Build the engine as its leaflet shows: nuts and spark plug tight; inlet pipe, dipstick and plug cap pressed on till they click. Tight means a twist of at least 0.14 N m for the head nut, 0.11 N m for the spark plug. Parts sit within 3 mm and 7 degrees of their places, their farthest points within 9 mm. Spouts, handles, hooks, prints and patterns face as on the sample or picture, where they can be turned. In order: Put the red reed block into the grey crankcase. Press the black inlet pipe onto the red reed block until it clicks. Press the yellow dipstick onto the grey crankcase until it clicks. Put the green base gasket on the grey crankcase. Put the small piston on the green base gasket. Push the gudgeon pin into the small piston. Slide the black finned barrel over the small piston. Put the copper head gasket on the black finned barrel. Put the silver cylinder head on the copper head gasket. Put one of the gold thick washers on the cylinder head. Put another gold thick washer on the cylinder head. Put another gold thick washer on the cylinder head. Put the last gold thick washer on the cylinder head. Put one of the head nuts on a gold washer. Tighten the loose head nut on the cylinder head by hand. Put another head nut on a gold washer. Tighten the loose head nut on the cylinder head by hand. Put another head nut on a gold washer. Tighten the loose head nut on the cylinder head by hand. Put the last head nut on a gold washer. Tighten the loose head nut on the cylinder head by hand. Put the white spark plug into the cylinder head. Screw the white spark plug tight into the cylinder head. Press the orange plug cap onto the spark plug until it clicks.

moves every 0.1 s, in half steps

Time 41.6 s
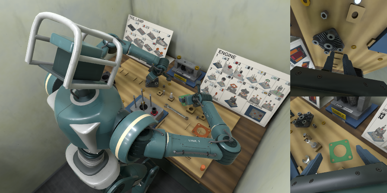C550 R552721427481571568597500526100e564663317 L494718461463587533435501424025e447639455

R500540500
R499550498
R500542500
R499526498
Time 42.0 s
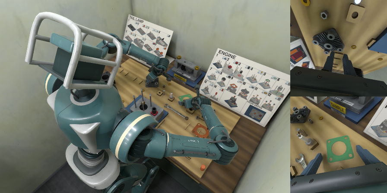C550 R552729427481571568597501526100e563666318 L494718461463587533435501424025e447639455

hold
hold
R500502500500500500496
hold
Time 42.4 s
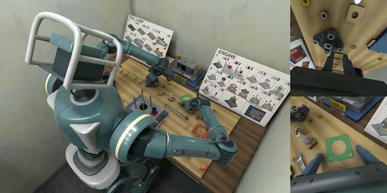C550 R552730427482571568597500526097e563667318 L494718461463587533435501424025e447639455

hold
R500502500500500500496
hold
R500502500500500500496
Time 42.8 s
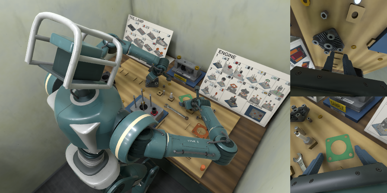C550 R552730427481571568597500526089e563667318 L494718461463587533435501424025e447639455

hold
R501502502500500500496
hold
R500502500499500498496
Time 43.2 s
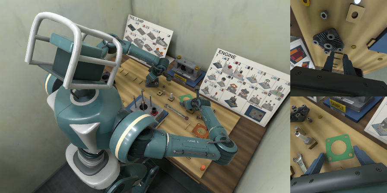C550 R552730427481571568597500526082e563667318 L494718461463587533435501424025e447639455

hold
R500502500500500500496
hold
R501502502500500500496
